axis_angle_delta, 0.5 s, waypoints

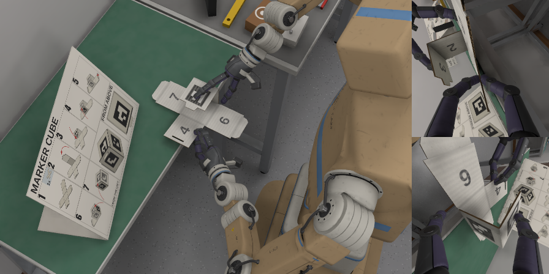R 437 -111 905, 47 62 -63, 38 51 77, 126, tips 0 -74 146, 0 74 147. L 441 8 877, 67 -70 -27, 6 41 -91, 0, tips 0 7 146, 0 -7 146. Base. Camera 148 745 2398, 16 -43 -89, -94 -34 0

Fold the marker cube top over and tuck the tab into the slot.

right position: 0.0 0.0 0.0; rotation: -0.60 0.76 -0.24 0.1; thumb: 0.0 0.0 0.0; index: 0.0 -0.3 0.0
left position: -0.1 -0.5 1.1; rotation: 0.99 -0.16 0.00 22.3; thumb: 0.0 -2.1 -1.2; index: 0.0 2.7 -1.7
base: 0.0 0.0 0.0
